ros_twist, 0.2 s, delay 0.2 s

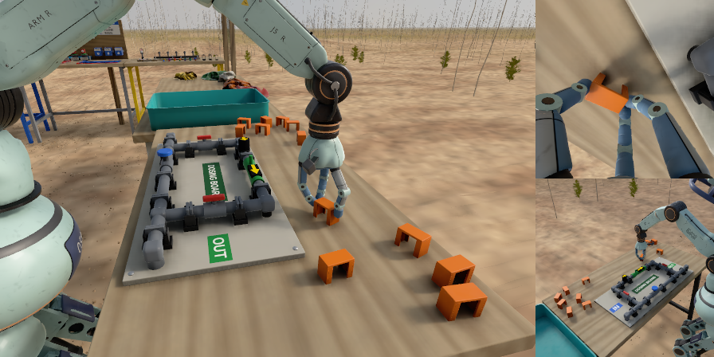R 535 -203 855, 0 0 -100, -12 99 0, 32, tips 0 -58 147, 5 4 147, -6 4 147. Base. Camera 150 -676 1197, 43 79 -43, 88 -48 -1

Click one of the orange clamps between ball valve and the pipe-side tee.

twist: {linear: {x: 0.000, y: 0.000, z: 0.009}, angular: {x: 0.00, y: 0.00, z: 0.00}}
gripper: {position: 0.045}
thumb: {thumb_x: 0.000, thumb_y: 0.000, thumb_z: 0.000}
index: {index_x: 0.000, index_y: 0.000, index_z: 0.000}
middle: {middle_x: 0.000, middle_y: 0.000, middle_z: 0.000}
cmd_vel: {linear: {x: 0.000, y: 0.000}, angular: {z: 0.00}}
